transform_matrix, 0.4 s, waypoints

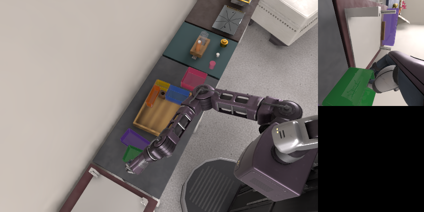R 478 231 107, 72 9 -69, -19 98 -7, 0, tips 12 34 104, 21 43 106, 4 44 104, -8 33 52, -17 33 46. Base. Camera 241 365 1143, 25 -37 -90, -83 -56 0
matrix: -0.672 -0.190 0.715 0.478 -0.184 0.979 0.087 0.231 -0.717 -0.073 -0.693 0.107; gripper: 0.000; thumb: 0.012 0.034 0.104; index: 0.021 0.043 0.106; middle: 0.004 0.044 0.104; ring: -0.008 0.033 0.052; little: -0.017 0.033 0.046
base: 0.000 0.000 0.000

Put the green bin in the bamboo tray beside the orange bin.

matrix: -0.672 -0.185 0.717 0.498 -0.181 0.980 0.082 0.127 -0.718 -0.075 -0.692 0.118; thumb: 0.018 0.066 0.085; index: 0.015 0.026 0.097; middle: 0.004 0.030 0.096; ring: -0.008 0.033 0.050; little: -0.017 0.033 0.044
